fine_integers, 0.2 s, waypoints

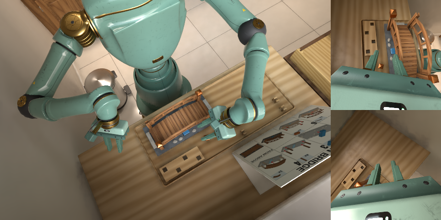R 498 -319 206, 45 -33 -83, -60 -80 -1, 30. L 587 -5 154, -15 -62 -77, -97 24 -1, 40. Base. Camera 715 -136 923, -34 6 -94, 45 89 -11
49771,-31936,20576,27038,-8991,8304,2957,58657,-480,15441,15647,-20008,5773,4019,0,0,0

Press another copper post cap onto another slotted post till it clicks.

49781,-31963,20559,27036,-8993,8299,2958,59346,1945,11592,15080,-20495,5354,4019,2,1,-1
